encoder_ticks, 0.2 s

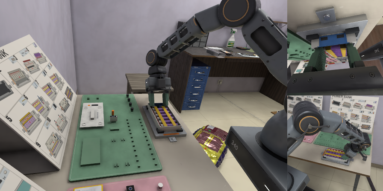R joints 44 44 90 20 73 26, 414 -251 846, -8 54 -84, -99 -16 -1, 48. Torso joints 450. Base. Camera 555 385 1192, -10 -89 -44, -99 7 9
2545,2551,3074,2281,2883,2349,48,450,0,0,2048

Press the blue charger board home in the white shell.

2545,2546,3076,2279,2884,2347,48,450,0,0,2048
